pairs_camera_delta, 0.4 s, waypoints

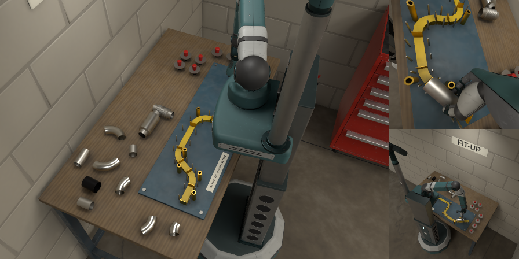R 233 -252 1748, 59 37 72, -78 50 38, 18, tips 16 24 124, 16 68 125, 6 45 63. Base. Camera 2162, 0 -60 -80

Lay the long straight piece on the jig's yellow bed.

position x=+0 y=+8 z=+9 rotation rx=+0.1 ry=+0.3 rz=+0.4 grip=-14 thumb thumb_x=+1 thumb_y=+25 thumb_z=-8 index index_x=+3 index_y=-24 index_z=-8 middle middle_x=+0 middle_y=+0 middle_z=+1 | base forward=+0 left=+0 turn_left=-0.1
